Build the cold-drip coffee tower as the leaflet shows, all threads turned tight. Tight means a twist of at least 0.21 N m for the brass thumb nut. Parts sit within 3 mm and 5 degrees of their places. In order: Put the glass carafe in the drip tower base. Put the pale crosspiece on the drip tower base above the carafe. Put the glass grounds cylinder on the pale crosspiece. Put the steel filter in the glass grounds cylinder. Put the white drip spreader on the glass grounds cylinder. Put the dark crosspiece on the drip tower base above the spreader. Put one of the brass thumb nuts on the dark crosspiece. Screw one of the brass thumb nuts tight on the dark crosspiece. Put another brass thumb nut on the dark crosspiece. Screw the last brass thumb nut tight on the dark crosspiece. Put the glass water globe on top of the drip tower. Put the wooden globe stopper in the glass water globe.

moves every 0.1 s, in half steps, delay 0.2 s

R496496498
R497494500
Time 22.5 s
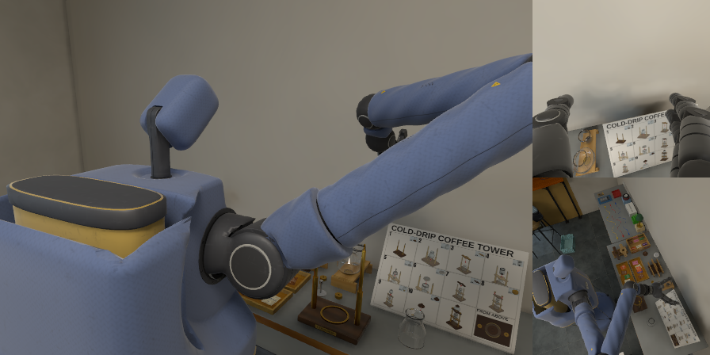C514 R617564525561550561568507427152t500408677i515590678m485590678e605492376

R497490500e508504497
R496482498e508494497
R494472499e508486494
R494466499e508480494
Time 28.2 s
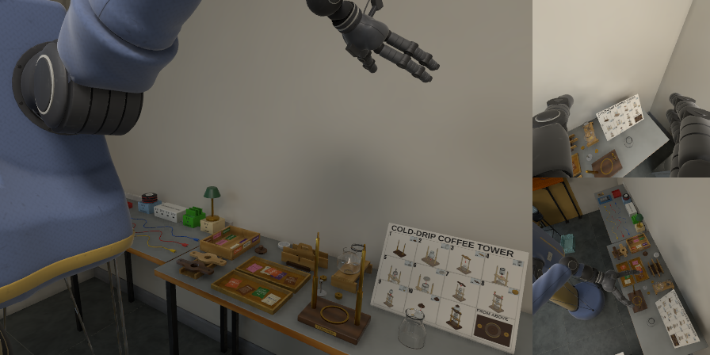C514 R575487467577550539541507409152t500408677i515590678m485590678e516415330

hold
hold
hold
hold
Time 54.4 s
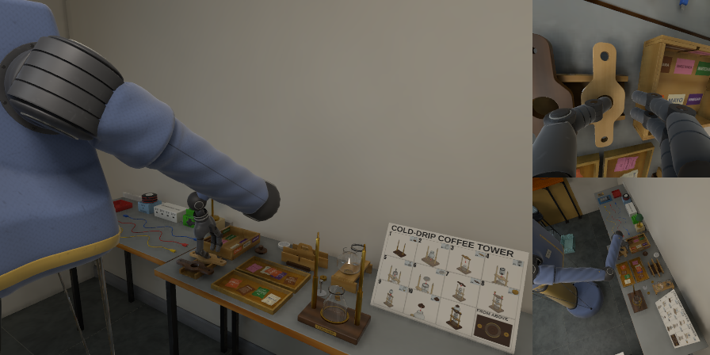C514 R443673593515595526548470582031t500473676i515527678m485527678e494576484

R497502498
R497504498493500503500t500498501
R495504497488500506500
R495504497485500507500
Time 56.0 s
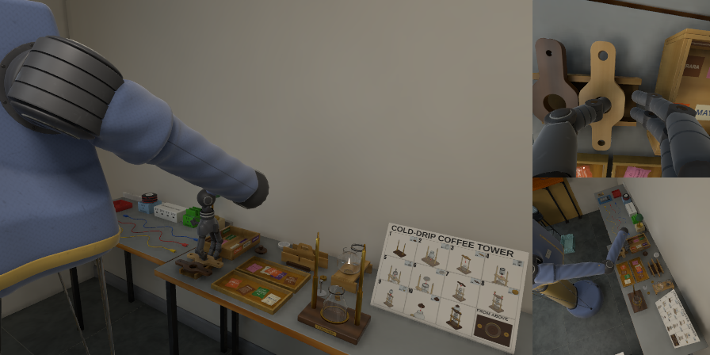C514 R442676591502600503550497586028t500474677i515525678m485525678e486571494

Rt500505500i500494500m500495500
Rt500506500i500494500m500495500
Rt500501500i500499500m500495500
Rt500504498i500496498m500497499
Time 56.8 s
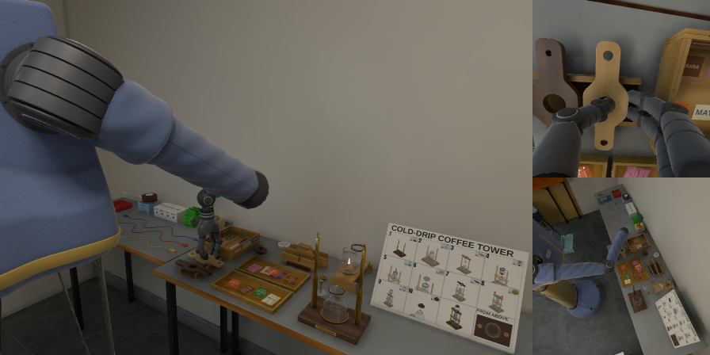C514 R442676591502600503550497586013t500481677i515517678m485517678e486571494

Ri500483494m500485494
hold
hold
R497480500e508472513
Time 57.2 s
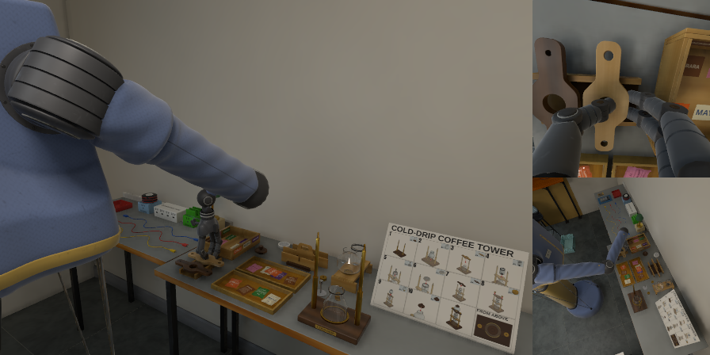C514 R442676591502600503550497586012t500482676i515517678m485517678e486571494

R498462499e522448518
R507450493504492498500e540434513
R517444483507484497500e557430499
R533440464513468492500e584440469
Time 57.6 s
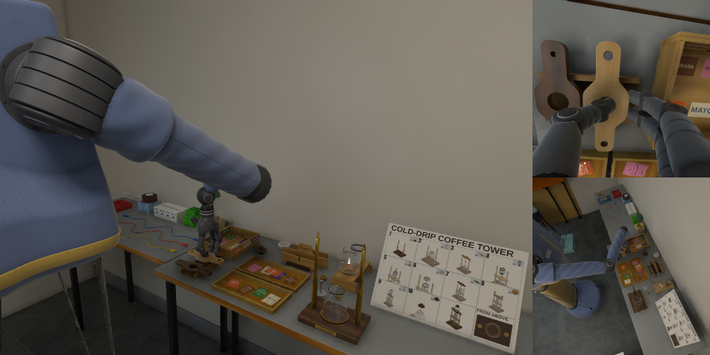C514 R442671591502600503550496587012t500482676i515517678m485517678e492561496

R550440447519452487500e606452438
R562442436522442483500
R566444434522440479500
R566446431520440475500
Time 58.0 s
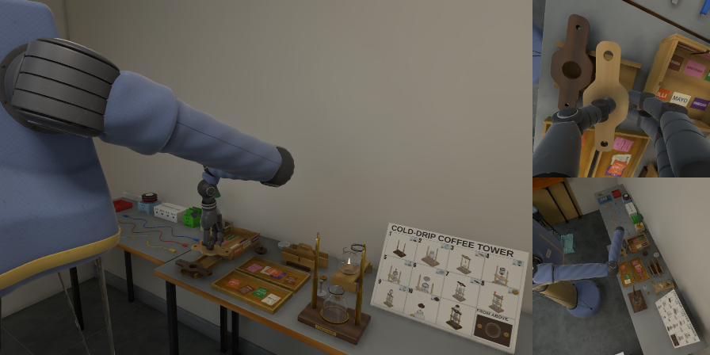C514 R451659582508598517522482596012t500482676i515517678m485517678e514549484

R563444432517442473500e592444408
R562444436512446472500e579438416
R563444439508450471500e568438421
R563444439502452470500e561438425
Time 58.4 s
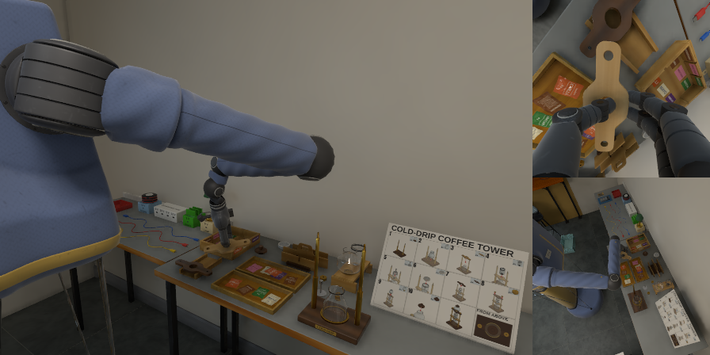C514 R466646568514592537473468591012t500482676i515517678m485517678e534537464

R566440439499454470500e553432425
R564440440496458470500
R563440439494460471500
R563440442490460469500
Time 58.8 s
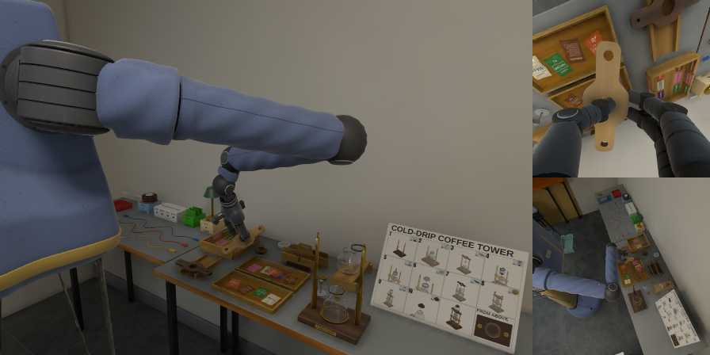C514 R481634554519587545436476573012t500482676i515517678m485517678e546522448

R563438442489462470500e530428433
R562438444486464471500
R562436444485466472500
R562438444482466473500
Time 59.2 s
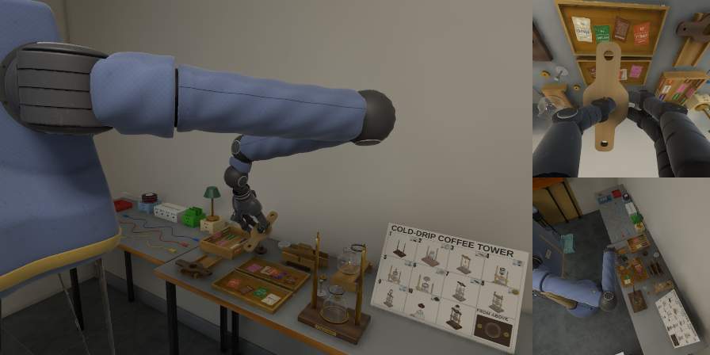C514 R496620541525585547414497551012t500482676i515517678m485517678e553506433

R565440443481466474500e518440429
R566442441479464475500e513438426
R567442444477462477500e511446419
R569448444473460479500e509456415
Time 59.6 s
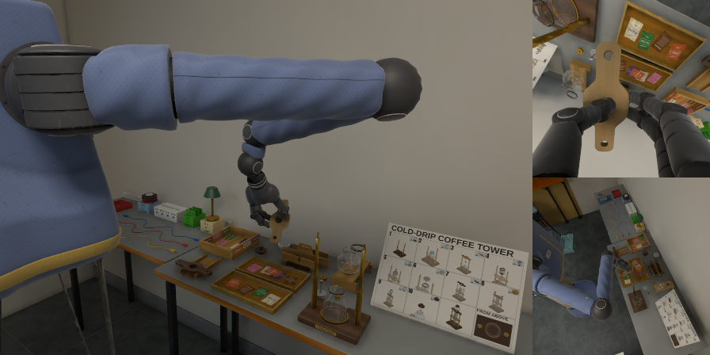C514 R513606526530585543405523520012t500482676i515517678m485517678e557493416

R574454440469456481500e505460413
R578462442466454486500e502464418
R582470443463450491500e498470430
R581484447461446497500e497476446
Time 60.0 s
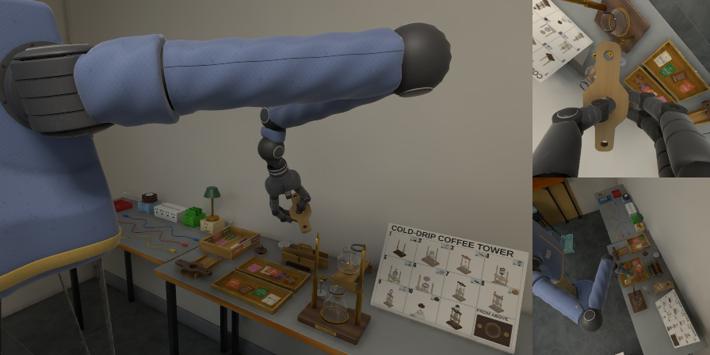C514 R528597514529589535408536486012t500482676i515517678m485517678e558483398

R581498452459444503500e497482466
R573512459460448508500e496476495
R565520468462452515500e497482522
R548524478470462515500e500498532
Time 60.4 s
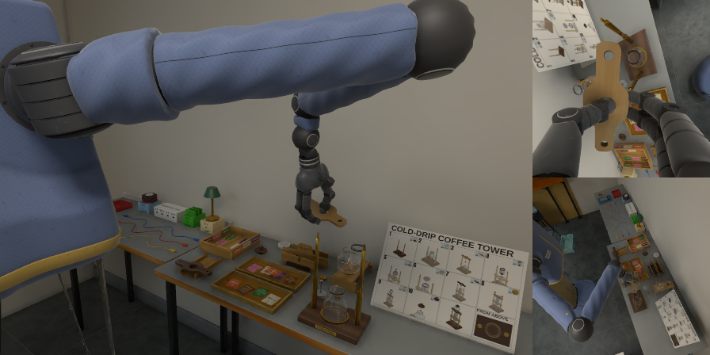C514 R546596502518597518423525441012t500482676i515517678m485517678e557477390

R535522485478472514500e501508533
R521516491486480510500e500506527
R512510494490488507500
R506506495494492505500
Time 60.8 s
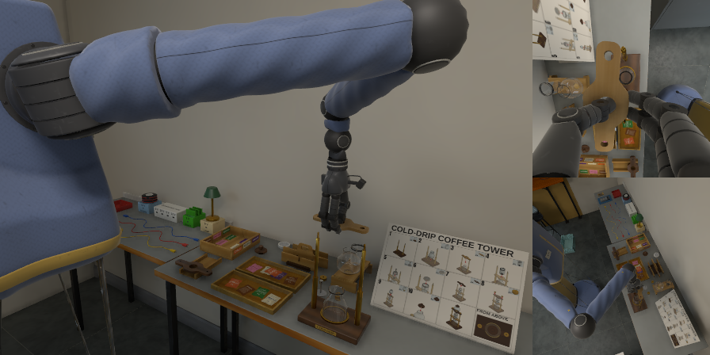C514 R556601497503600501441502419012t500482676i515517678m485517678e557476396

R504504498496494502500
R502502497497496500500
R501500498497498500500
hold
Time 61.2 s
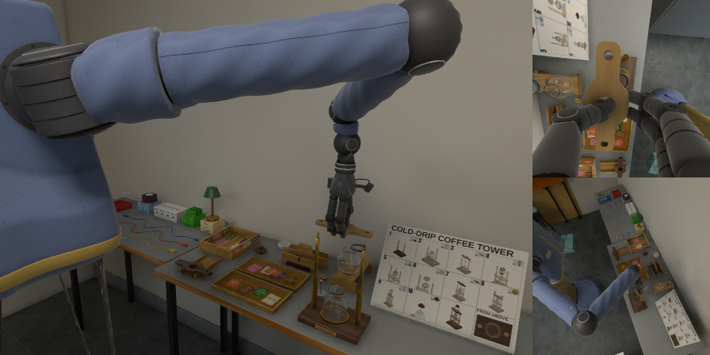C514 R558603496499600496446496416012t500482676i515517678m485517678e557477399

hold
R496498499500500500500
hold
R497496500
hold
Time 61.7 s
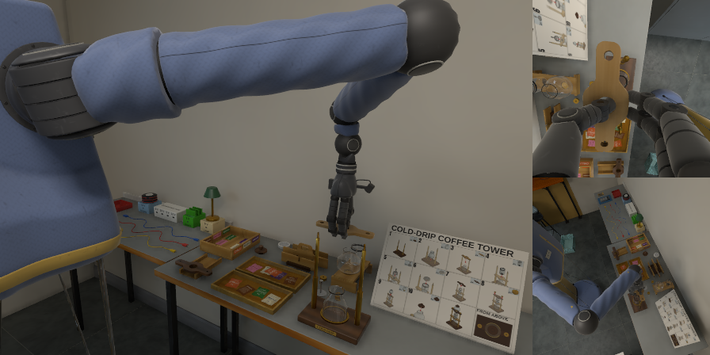C514 R559604495499600495447495416012t500482676i515517678m485517678e557477400

hold
hold
Rt500520492i500483493
hold
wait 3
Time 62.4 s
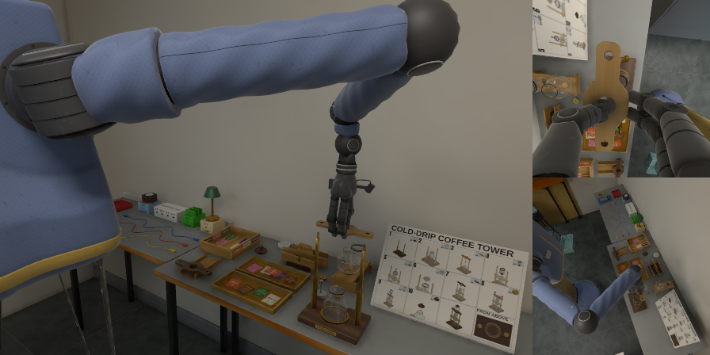C514 R559604496499600495447495416012t500482676i515517678m485517678e557477400

R496496499
hold
R494496501
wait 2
R491498489
R485502477
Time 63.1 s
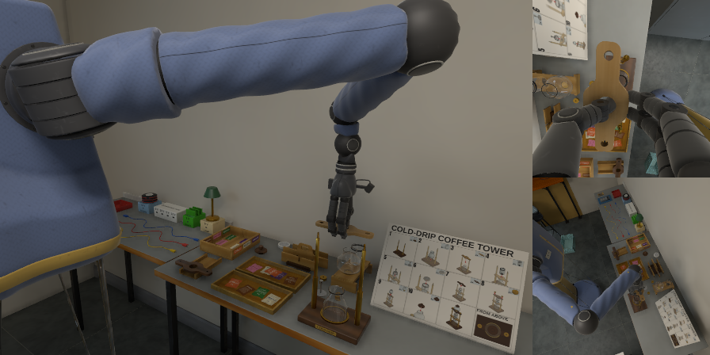C514 R558604496499600495447495416012t500482676i515517678m485517678e557477400

R482508473499500502500
R483514476
R486518485
R491520491498500499500
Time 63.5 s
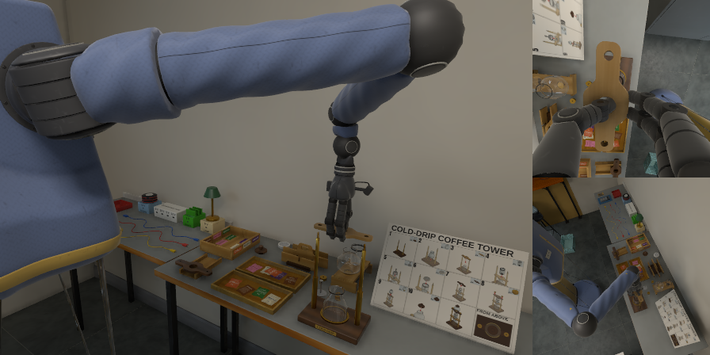C514 R556605491498600495447494416012t500482676i515517678m485517678e558479396

R495516497
R497510500
R497504500
R497502498
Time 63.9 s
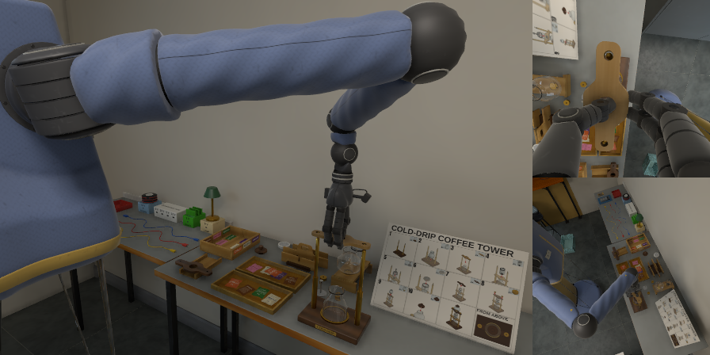C514 R555610489498600494447494416012t500482676i515517678m485517678e558481396

hold
hold
hold
hold
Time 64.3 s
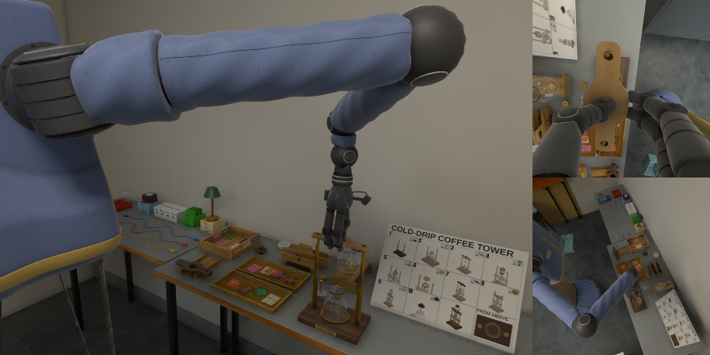C514 R555611489498600494447494416012t500482676i515517678m485517678e558481396

R498496499
R500498497
R498500499
R496500499
R496500499
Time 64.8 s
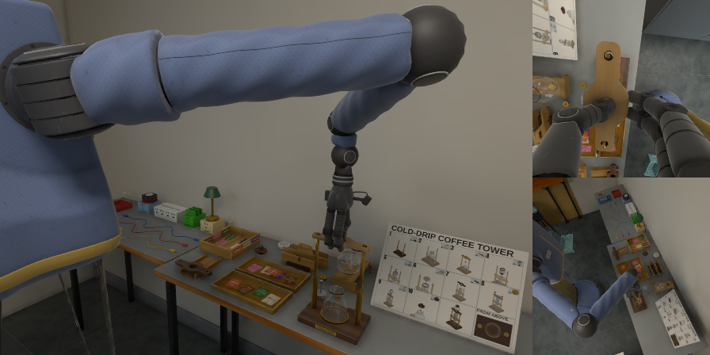C514 R555611489498600494447494416012t500482676i515517678m485517678e558481396

R497502500e500500503
R497502500
R497500500
R497502500
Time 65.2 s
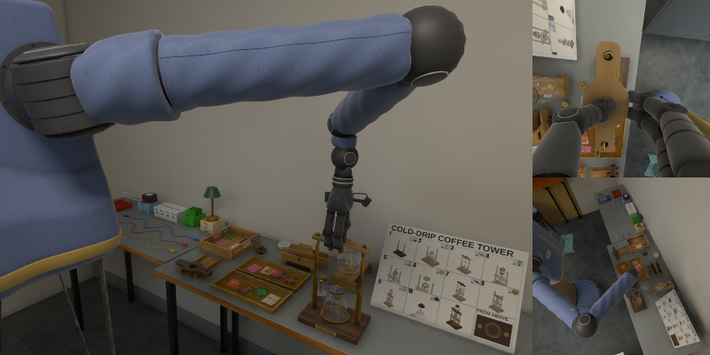C514 R555612489498600494447494416012t500482676i515517678m485517678e558481396

hold
R496500499
hold
hold
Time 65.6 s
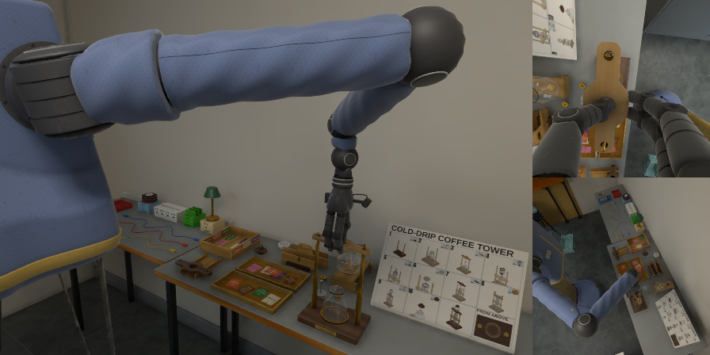C514 R555613489498600494447494416012t500482676i515517678m485517678e558482396

hold
R497510498504500498500
R497526498508500496500
R497536498508500496500
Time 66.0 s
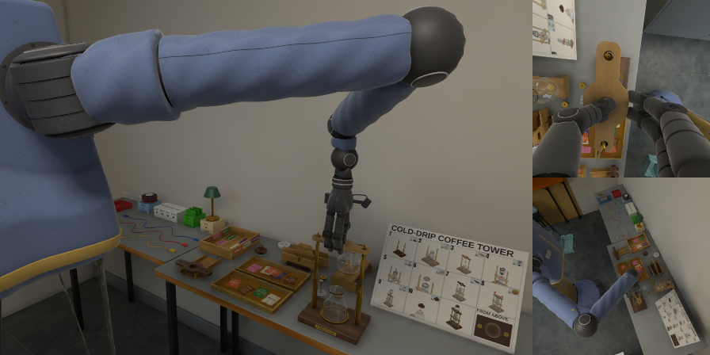C514 R555614489499600495447495416012t500482677i515517678m485517678e558482395

R495542497508500496500
R497548498507500497500
R497552498505500496500e503534500
R497558498e503532507
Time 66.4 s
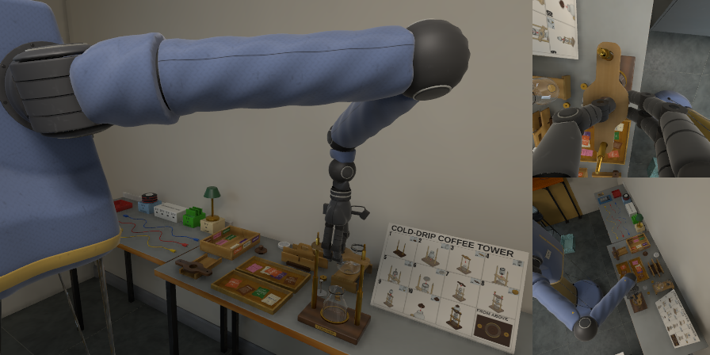C514 R555624489501600501447501415012t500482677i515517678m485517678e559489392

R496562499e503536510
R496558499e503538507
R497548498e501530508
R497532498501500498500
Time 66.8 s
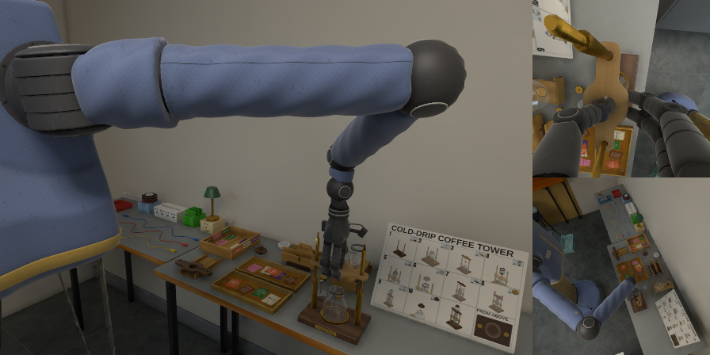C514 R555637489502600502447503415012t500482677i515517678m485517678e559495395

R496518499
R496514499
R498512499
R498510499
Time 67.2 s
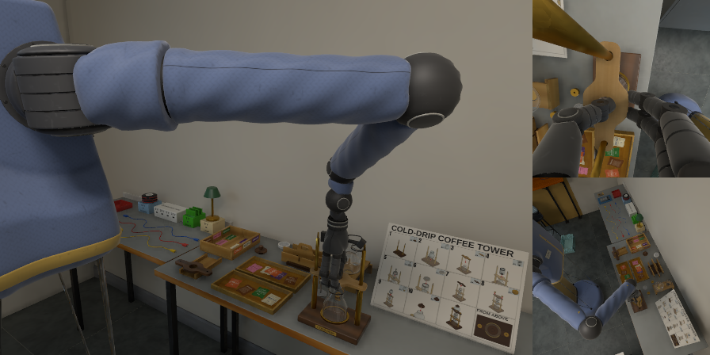C514 R555644489503600502447503415012t500482677i515516678m485516677e560499396

R496510499
R496506499
R497502500
hold
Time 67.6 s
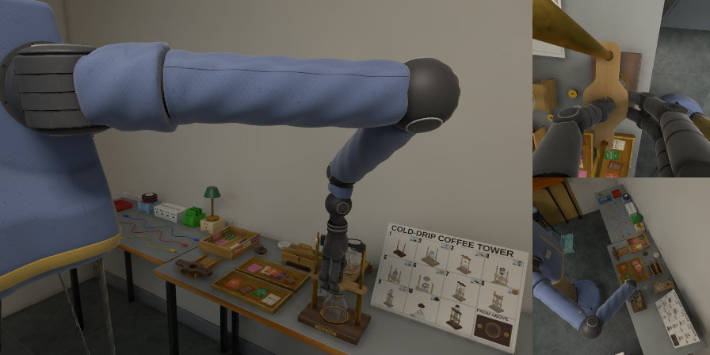C514 R555646489503600502447503415012t500482677i515516678m485516677e560500397

R496498499
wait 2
Rt500516494i500487495m500489496
Rt500505498i500495498m500496499
Rt500499500i500501500m500501500
Rt500498500i500502500m500502500
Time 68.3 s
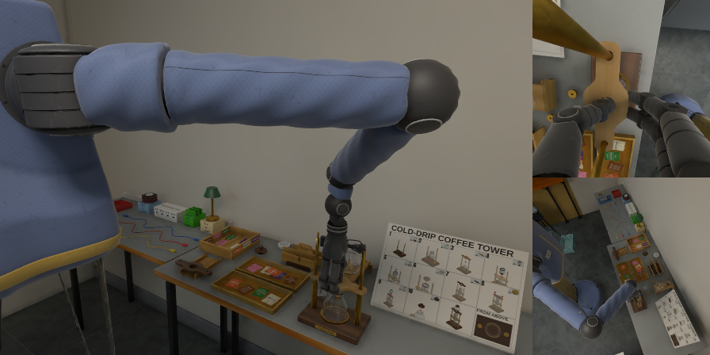C514 R555647489503600502447503415014t500480677i515517678m485517678e560501397

Rt500497500i500503500m500503500
Rt500497500i500504500m500504500
Ri500503500
hold
Ri500501500
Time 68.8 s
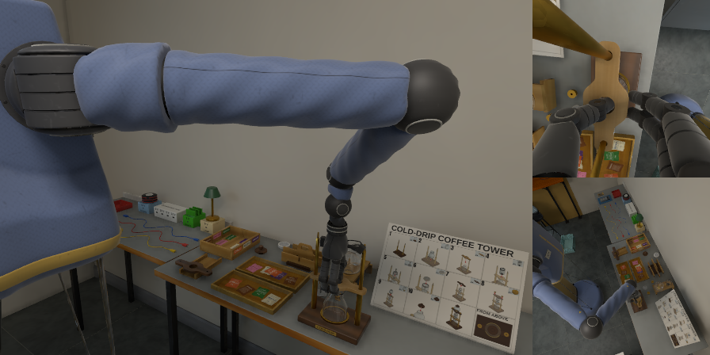C514 R555647489503600502447503415022t500477677i515521678m485521678e560501397

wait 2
R497480500
R497464500t500497499i500504500m500504500
R497450500t500488499i500512500m500512500
R499446504501496498500t500480500i500520500m500520500e500470490
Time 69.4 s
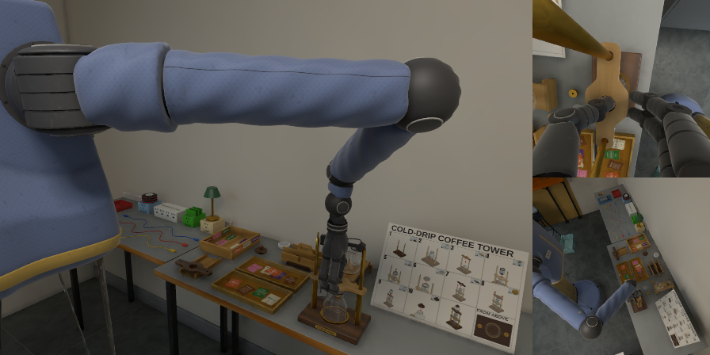C514 R555643489503600502447504415024t500476677i515522678m485522678e560499396

R507450522507486490500t500480500i500520500m500520500
R515462540514474480500
R525474562518460468500
R533482578521450461500
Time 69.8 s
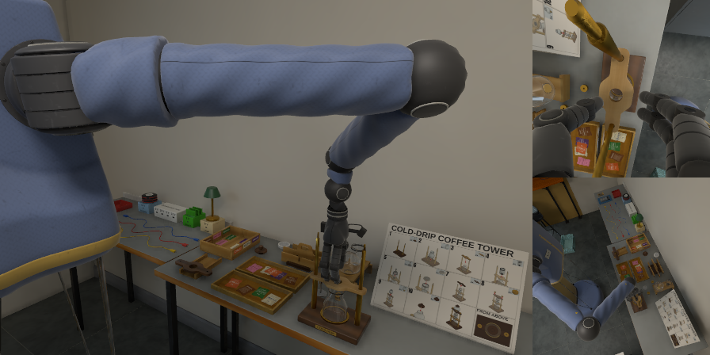C514 R557633494510599509457512411066t500455677i515543678m485543678e559493394

R539486587516448460500e500520510
R545486586511450461500e501530513
R549486586504452466500
R552484586501456471500
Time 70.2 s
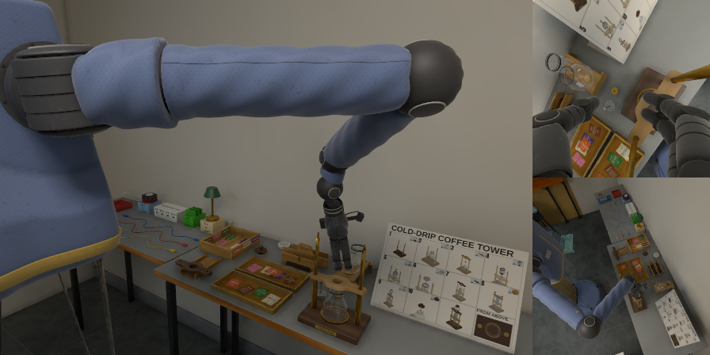C514 R567630512530591527499529404070t500453676i515545678m485545678e559495397

R553486587497458476500
R553490587493460478500e493500561
R548500591493458478500e493518561
R543512592495456479500e495538555
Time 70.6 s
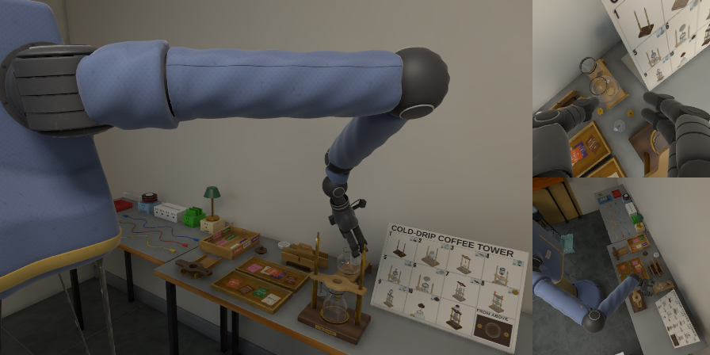C514 R579628531536587535535523409070t500453676i515545678m485545678e558495409

R537524590495456479500e492542560
R529530587496458478500e487534570
R519532577497462480500e487528567
R514528564498468482500e485528556
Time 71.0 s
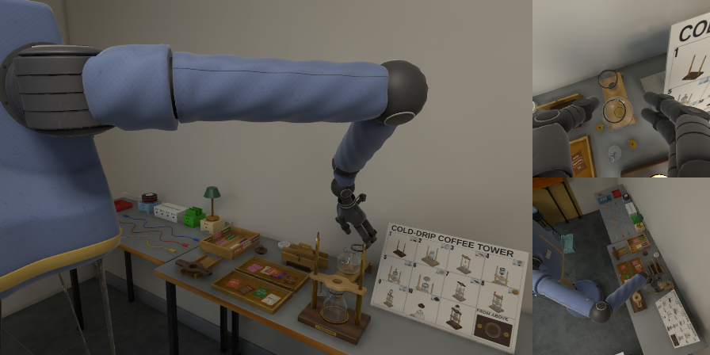C514 R588634552535583543565511425070t500453676i515545678m485545678e556501423

R508524547499476487500e486524547
R504520532500482490500e490526532
R502514521500488493500e493524520
R502506514501492496500e493514520
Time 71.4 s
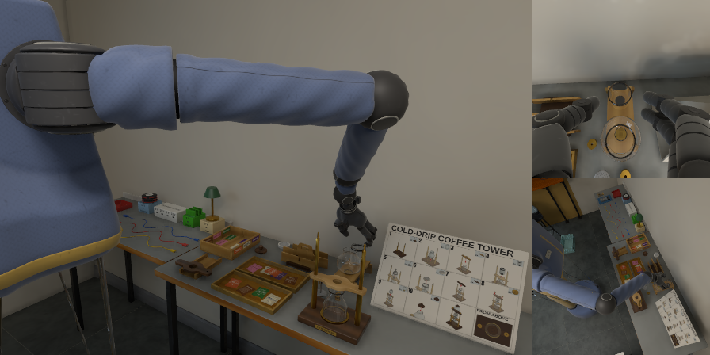C514 R591640563534581548579503439070t500453676i515545678m485545678e553504433

R497506510501494498500e495514514
R499498512501496498500
R497502505500498497500
R498498503
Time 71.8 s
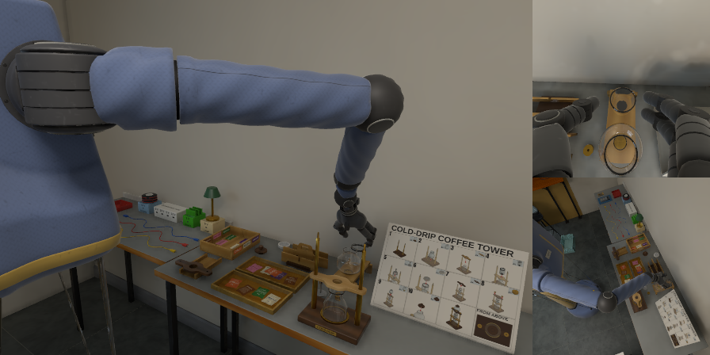C514 R591641566534580550582501443070t500453676i515545678m485545678e552506435

hold
hold
hold
hold
hold
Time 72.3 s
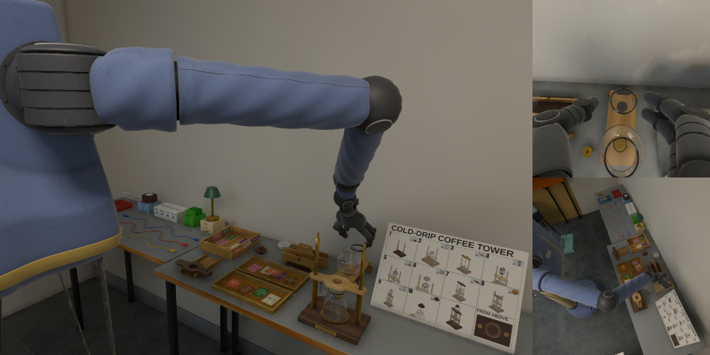C514 R592642566534579550582500443070t500453676i515545678m485545678e552506436

R497496500
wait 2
R503510502
R510524507
R509534509500498500500
R506538509
R503540507
